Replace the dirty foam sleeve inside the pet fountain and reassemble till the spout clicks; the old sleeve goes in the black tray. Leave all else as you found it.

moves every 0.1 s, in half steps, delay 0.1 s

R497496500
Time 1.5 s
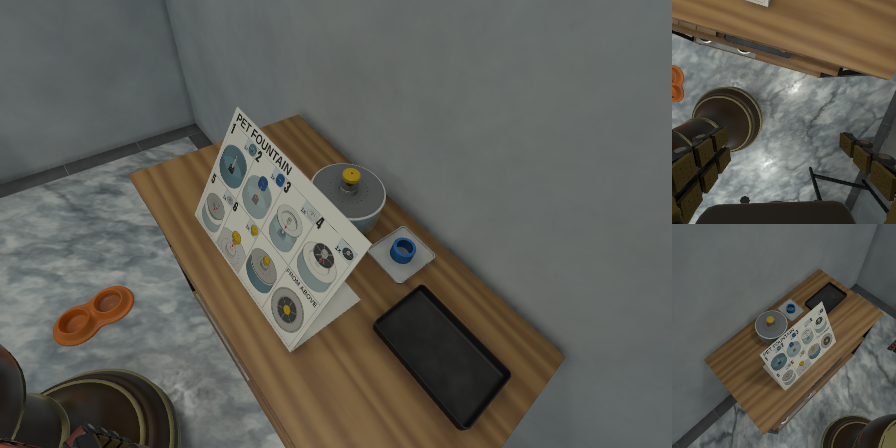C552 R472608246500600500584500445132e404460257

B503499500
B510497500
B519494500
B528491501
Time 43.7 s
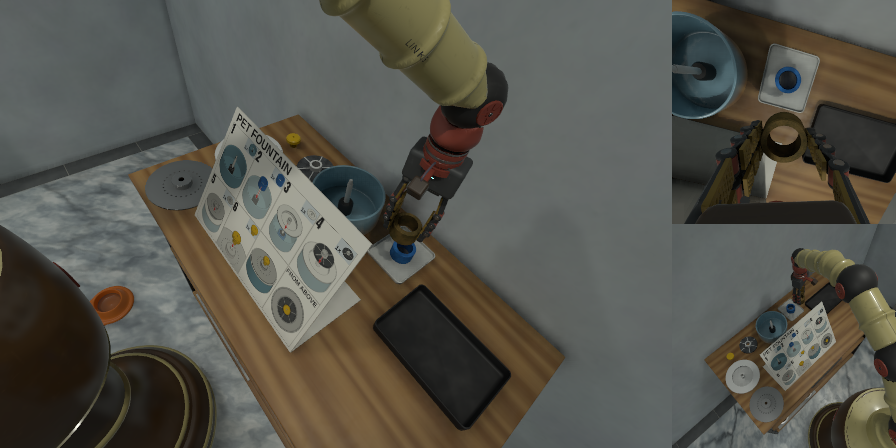C552 R557622344500600500584500445055e467501318

R548542405
R547548406
R547554409
R544564416
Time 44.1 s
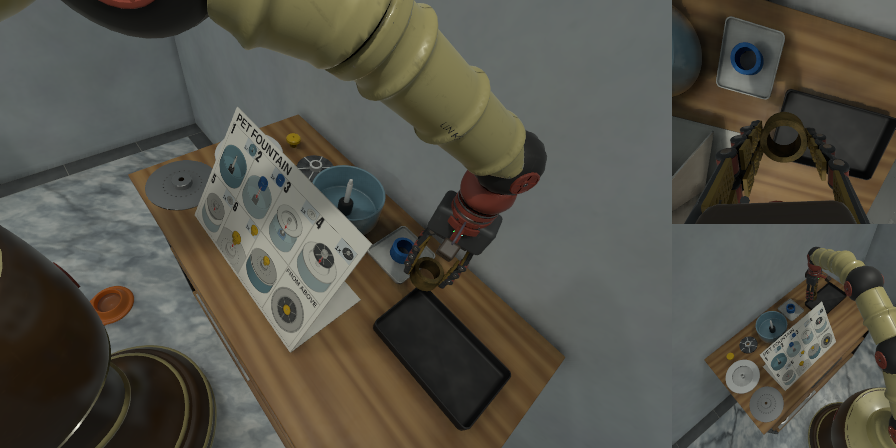C552 R567633325499600500584501445055e474513309

R539572425
R528580443
R516582463
R506574485
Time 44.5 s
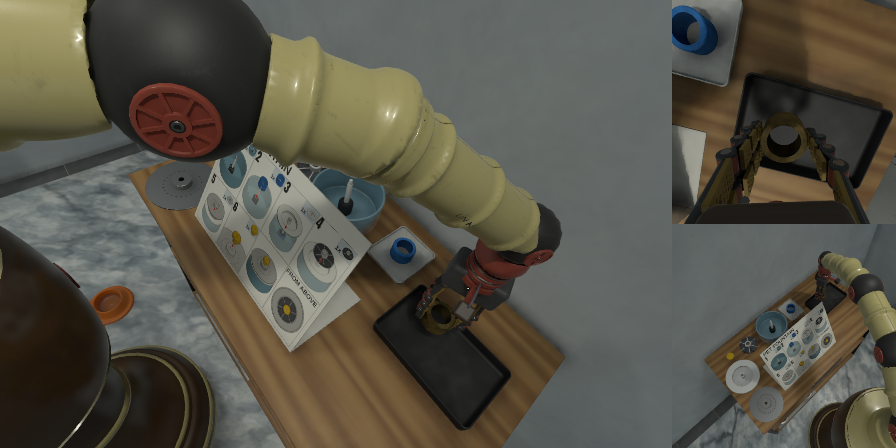C552 R573648315499600500584501445055e480529303

R499562496
R496542501
R496524501
R497508500
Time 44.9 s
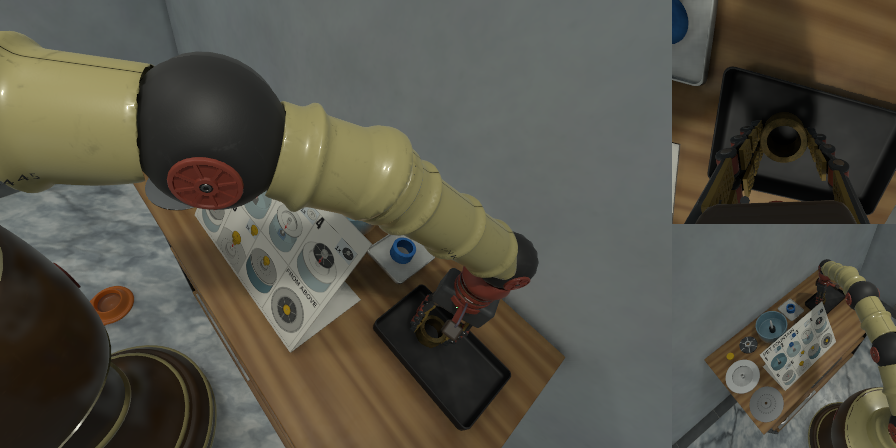C552 R573659315500600500584500445055e482537303

hold
hold
R496498498500500500523
R496496498
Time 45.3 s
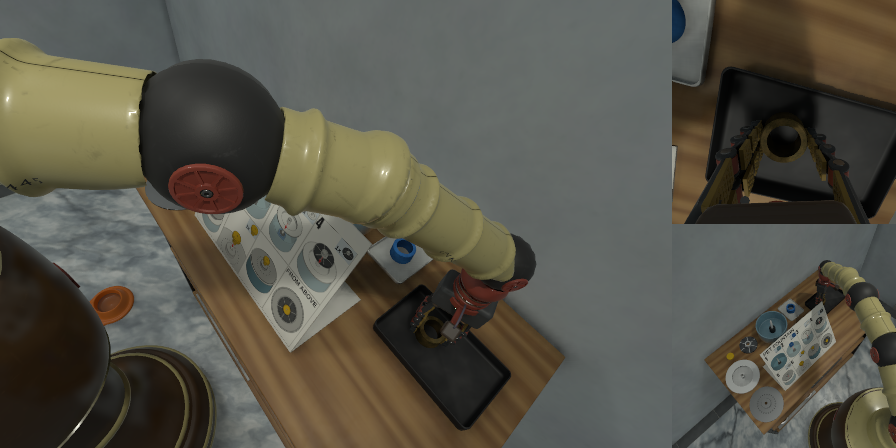C552 R573659315500600500584500445055e482538303

hold
R496494501
hold
R496492501
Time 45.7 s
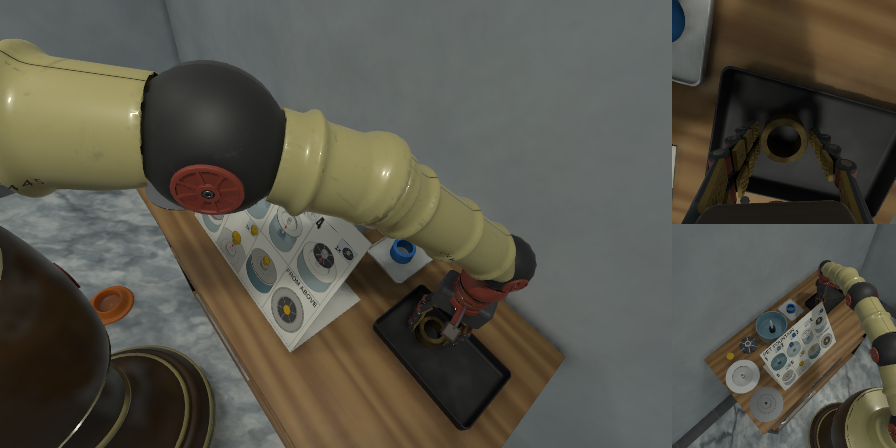C552 R573659315500600500584500445074e482538303

R496494498
R496490498
R497476500
R496458501
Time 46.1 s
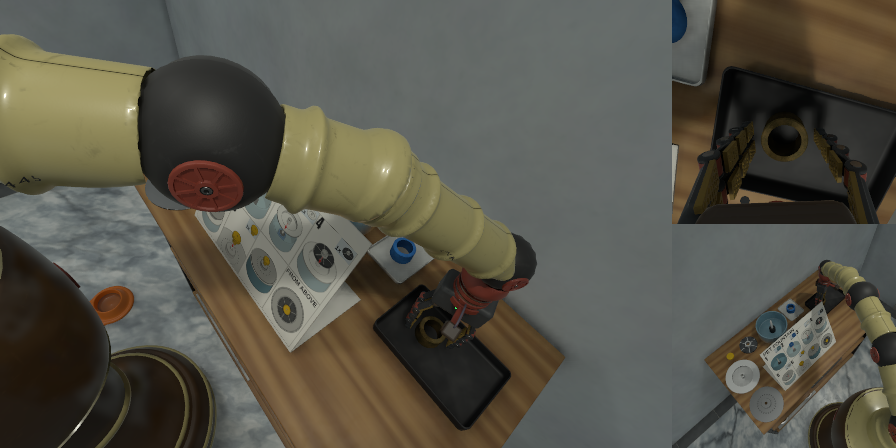C552 R573656315500600500584500445078e481536303

R496432508
R493416519
R487410544
R481420568
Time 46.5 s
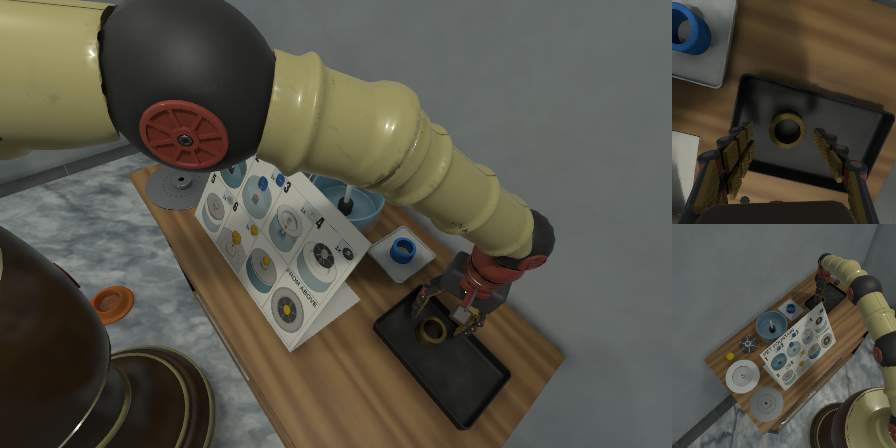C552 R572643319501600500584499445078e479524305

R479436588
R480452595
R478470602
R477484603
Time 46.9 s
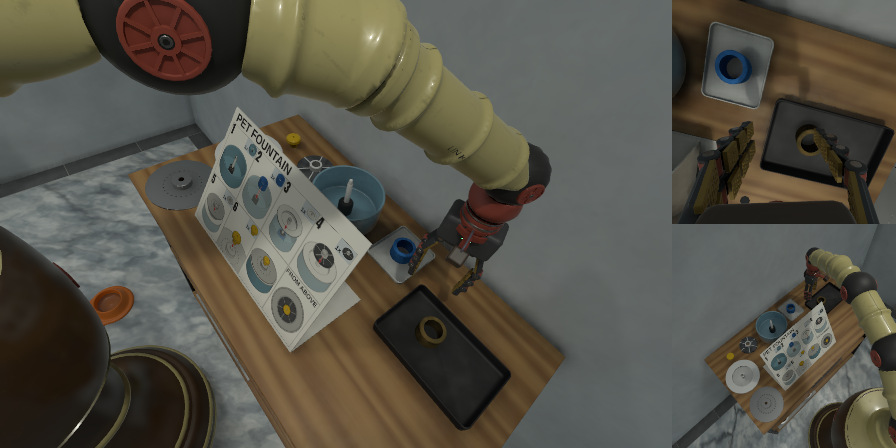C552 R569633338500600499584499445078e476518315

R475506601
R477522597
R479542588
R483554574
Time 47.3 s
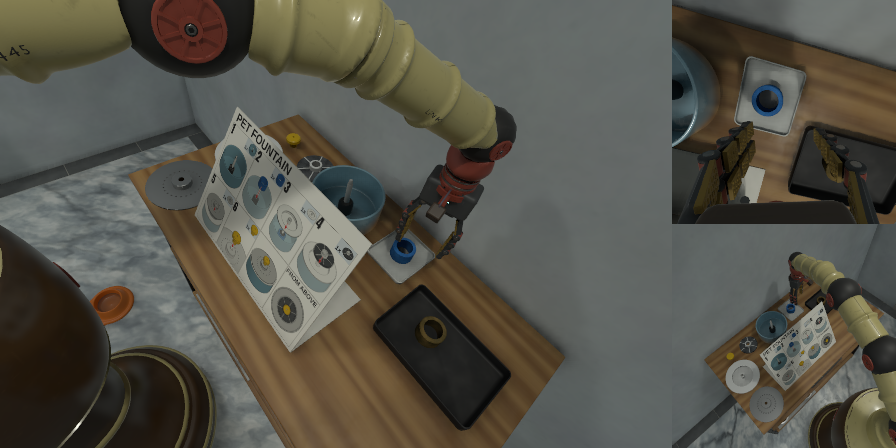C552 R564639361500600499584500445078e474525326

R487558547
R491548523
R494524505
R496504498
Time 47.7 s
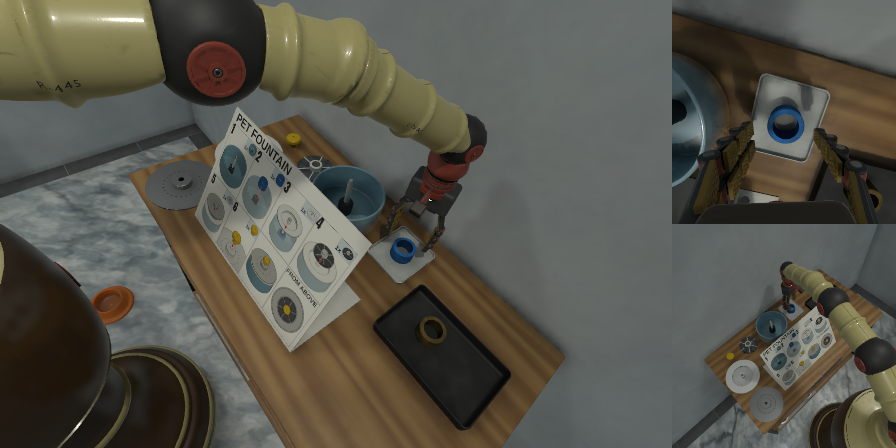C552 R564648366500600499584500445078e474534330

hold
hold
R500518497
R503540495500500500460
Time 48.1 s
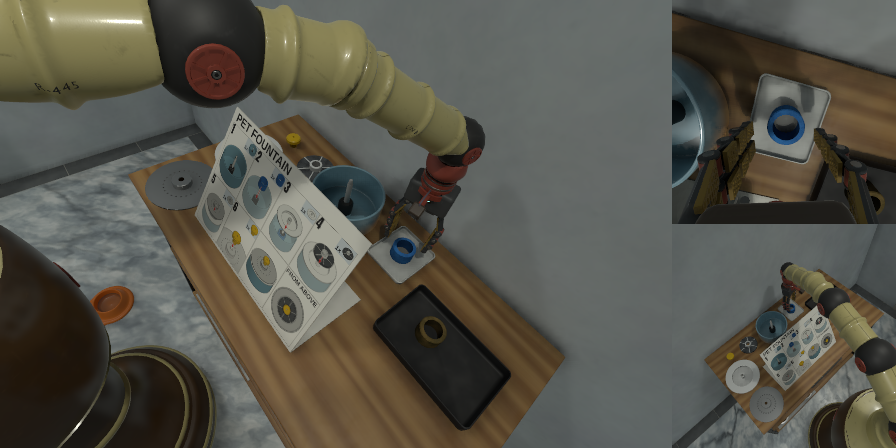C552 R564650365500600500584500445078e475535330

R501554494500500500460
R500544497502500499460
R496524498
R494506499502500499460
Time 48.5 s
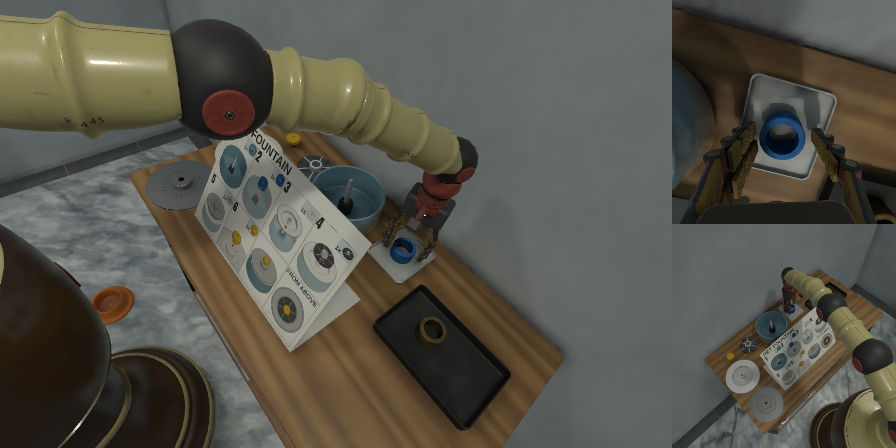C552 R565659365500600500584500445064e476543329

R494494499499500498460
R494494499499500498460
R496496498500500500490
R496496498500500500490
